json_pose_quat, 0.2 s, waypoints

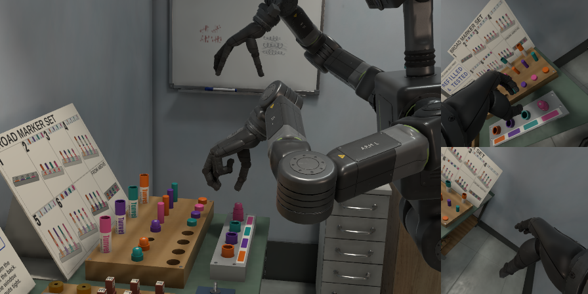R 459 -270 293, 0 0 -100, 100 0 0, 96, tips 15 -12 123, 21 106 124, 4 106 125, -13 107 122, -28 104 102. L 462 99 88, 2 0 -100, -100 6 -2, 30, tips 14 -24 124, 24 -69 125, 6 -70 125, -10 -42 60, -21 -39 55. Base. Camera 393 1323 481, 7 -97 -24, -100 -8 3
{"right": {"position": [0.459, -0.270, 0.293], "rotation": [0.001, -0.707, -0.707, 0.000], "gripper": 0.096, "thumb": [0.015, -0.012, 0.123], "index": [0.021, 0.106, 0.124], "middle": [0.004, 0.106, 0.125], "ring": [-0.013, 0.107, 0.122], "little": [-0.028, 0.104, 0.102]}, "left": {"position": [0.462, 0.099, 0.088], "rotation": [0.007, -0.687, 0.726, -0.009], "gripper": 0.030, "thumb": [0.014, -0.024, 0.124], "index": [0.024, -0.069, 0.125], "middle": [0.006, -0.070, 0.125], "ring": [-0.010, -0.042, 0.060], "little": [-0.021, -0.039, 0.055]}, "base": [0.000, 0.000, 0.000]}

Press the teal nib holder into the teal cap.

{"right": {"position": [0.459, -0.269, 0.293]}, "left": {"position": [0.493, 0.146, 0.101], "thumb": [0.014, -0.023, 0.124], "middle": [0.006, -0.069, 0.125], "ring": [-0.010, -0.042, 0.063], "little": [-0.021, -0.040, 0.058]}}
